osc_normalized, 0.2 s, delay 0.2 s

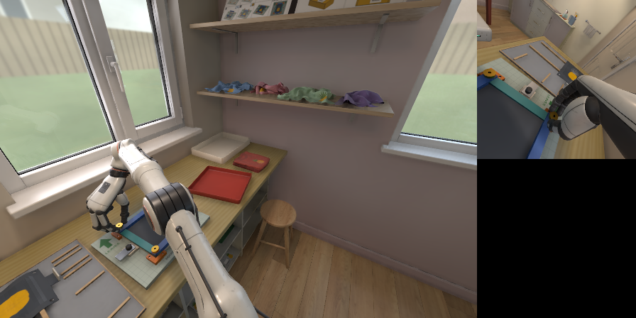R 705 98 872, 0 0 -100, -37 93 0, 17, tips 21 46 177, 33 84 178, 9 84 177, -15 61 80, -31 59 72. Base. Camera 9 95 1452, 64 -59 -49, -68 -73 0

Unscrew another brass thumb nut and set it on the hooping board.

[-0.014, 0.043, 0.002, -0.003, 0.008, -0.230, 0.98, -0.004, 0.019, -0.008, 0.000, 0.000, 0.000, 0.000, 0.000, 0.000, 0.000, 0.000, 0.000, 0.000, 0.000, 0.000, 0.000, 0.000, 0.000]
